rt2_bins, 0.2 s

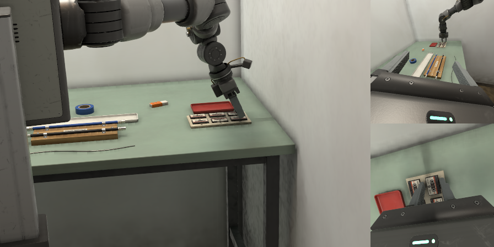R 490 -715 33, -5 -39 -92, -99 13 0, 38. L 502 51 227, 18 -98 -7, -93 -15 -34, 110. Camera -1234 -122 631, 92 -22 -33, -25 -97 -4

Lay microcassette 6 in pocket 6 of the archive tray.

0 122 134 153 128 128 128 168 128 128 128 128 128 128 0
